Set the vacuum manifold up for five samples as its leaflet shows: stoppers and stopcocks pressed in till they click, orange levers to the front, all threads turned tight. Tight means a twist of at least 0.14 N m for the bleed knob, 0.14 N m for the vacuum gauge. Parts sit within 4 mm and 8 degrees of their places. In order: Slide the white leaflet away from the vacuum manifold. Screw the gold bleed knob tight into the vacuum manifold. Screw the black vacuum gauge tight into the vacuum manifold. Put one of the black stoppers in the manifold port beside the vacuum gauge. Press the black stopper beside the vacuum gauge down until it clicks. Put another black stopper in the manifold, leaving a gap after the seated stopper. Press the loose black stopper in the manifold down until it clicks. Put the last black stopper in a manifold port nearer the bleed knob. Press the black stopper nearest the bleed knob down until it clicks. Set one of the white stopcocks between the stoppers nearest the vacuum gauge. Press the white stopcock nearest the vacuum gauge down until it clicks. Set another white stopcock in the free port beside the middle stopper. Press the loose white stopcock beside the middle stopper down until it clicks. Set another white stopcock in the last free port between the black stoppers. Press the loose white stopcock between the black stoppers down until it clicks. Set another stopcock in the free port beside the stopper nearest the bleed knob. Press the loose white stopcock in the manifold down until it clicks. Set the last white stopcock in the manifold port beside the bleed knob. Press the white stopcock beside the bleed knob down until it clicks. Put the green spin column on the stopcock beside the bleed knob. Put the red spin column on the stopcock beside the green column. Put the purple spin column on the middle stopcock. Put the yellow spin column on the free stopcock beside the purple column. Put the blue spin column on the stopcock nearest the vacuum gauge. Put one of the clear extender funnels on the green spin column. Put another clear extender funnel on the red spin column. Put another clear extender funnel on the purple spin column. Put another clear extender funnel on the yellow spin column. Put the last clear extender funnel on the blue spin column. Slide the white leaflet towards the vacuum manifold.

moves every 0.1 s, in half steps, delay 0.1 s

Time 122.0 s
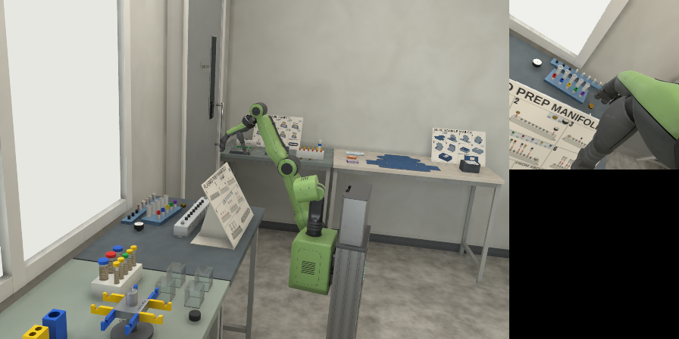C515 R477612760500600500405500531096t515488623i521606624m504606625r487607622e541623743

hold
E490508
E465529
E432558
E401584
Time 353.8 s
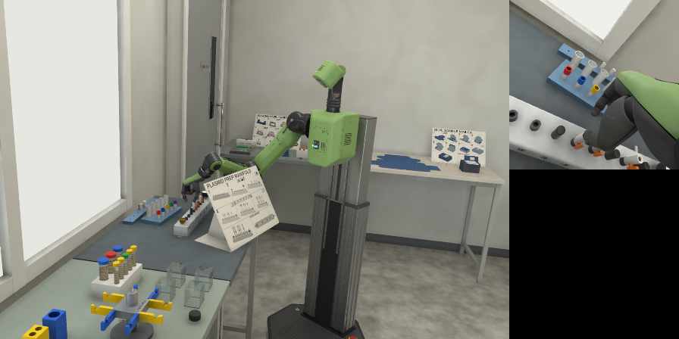C515 R429674760501600500404501529019t515523624i515571625m507543574r490540566e500648805

R498484508502504502500t503484502
R493480525502516502500t500499500
R484484544500528502500t499507499
R478494555500534500500t499508499
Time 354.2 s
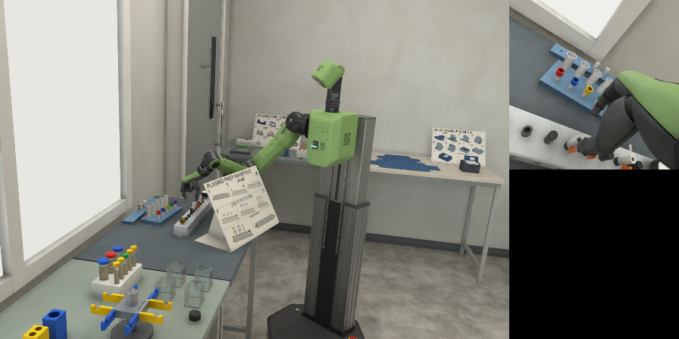C515 R427671765501600500408500539025t516517625i515571625m507543574r490540566e498646807

R476496556500536500500
R476496552500536500500t500503500
R479492551500538500500
R481492551500538500500
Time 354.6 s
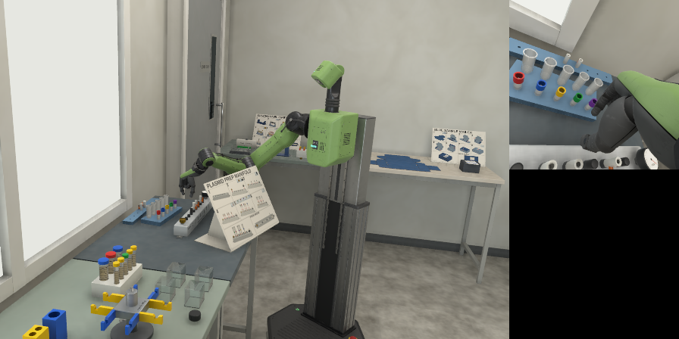C515 R422670776501600500422501563020t515522625i515571625m507543574r490540566e494642809

R481494549500536500500
R481496549500536500500
R481496549500536500500
R481496549500536500500
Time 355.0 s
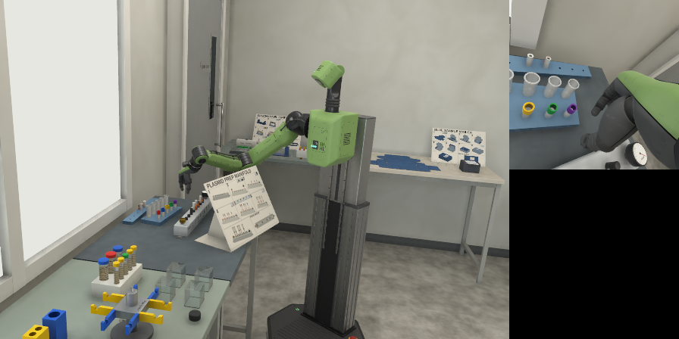C515 R418670786501600500442501581020t515522625i515571625m507543574r490540566e490638810

R481494549500536500500
R481494549500536500500
R481496551500536500500
R477494559500536500500
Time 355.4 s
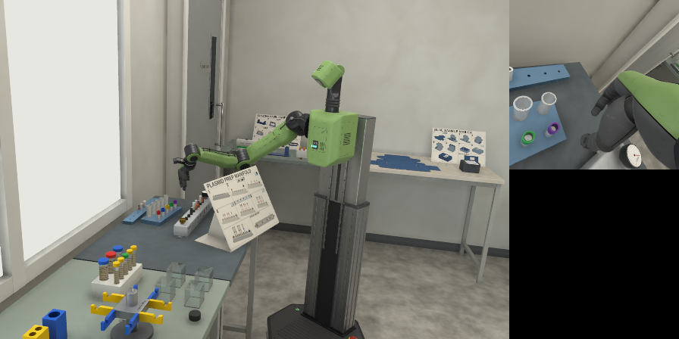C515 R414669797501600500466501594020t515522625i515571625m507543574r490540566e486633809

R474492564500536500500
R470492571500532500500
R472494572502524500500
R484496548502514502500
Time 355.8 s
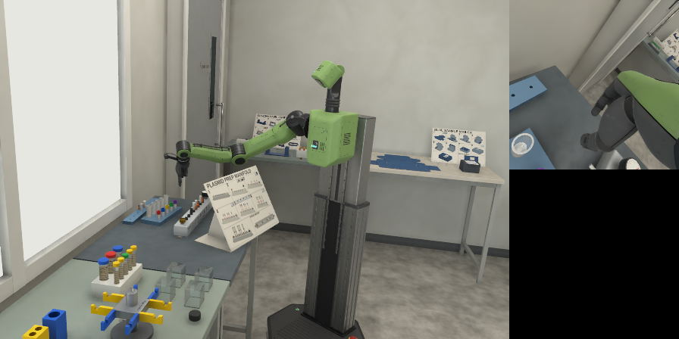C515 R408667811501600500489501599020t515522625i515571625m507543574r490540566e481625809

R494498517
hold
R502498498500500500500
hold
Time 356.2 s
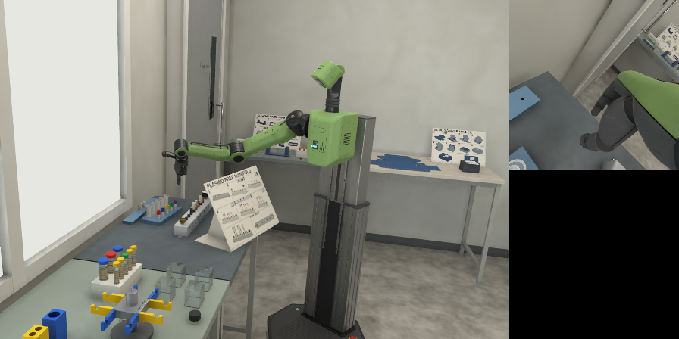C515 R407667813500600500491500600020t515522625i515571625m507543574r490540566e480624810

R500500500 B508500502
B522500505
B538500509
B549501513
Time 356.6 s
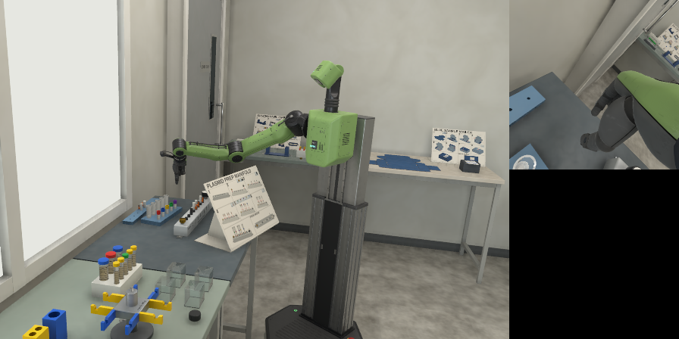C515 R401666806500600499490501600019t515522625i515571625m507543574r490540566e474624802

B556501515
B557501513
B554501511
B546501510
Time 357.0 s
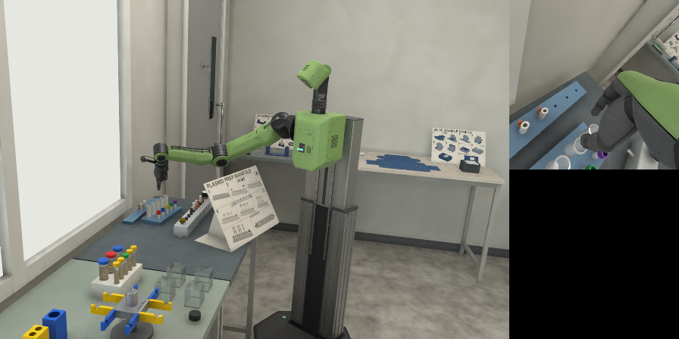C515 R383667779501600500486500599019t515522625i515571625m507543574r490540566e457624779

B535500508
B521500504
hold
hold
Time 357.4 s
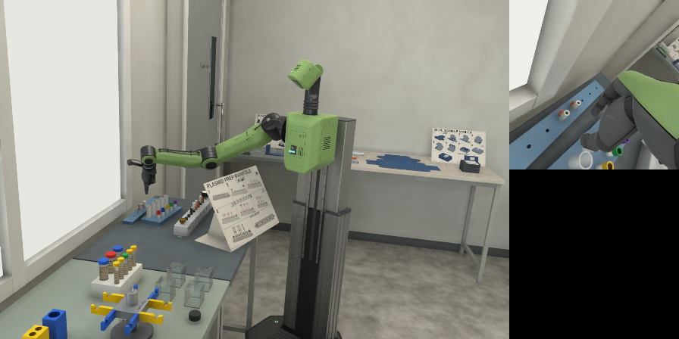C515 R376667768501600500484500599019t515522625i515571625m507543574r490540566e450624770

hold
hold
hold
hold
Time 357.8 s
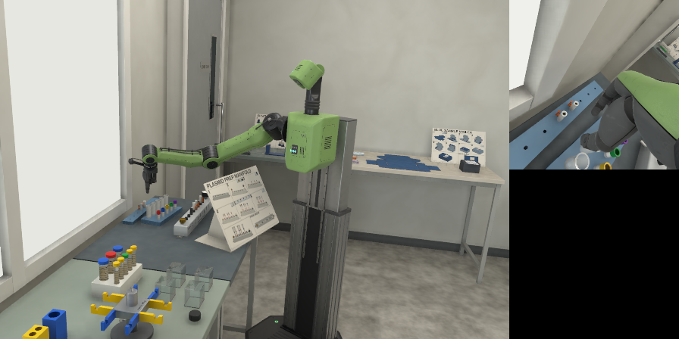C515 R377667769501600500484500599019t515522625i515571625m507543574r490540566e450624770

hold
hold
R494512515500502500500
R485528531
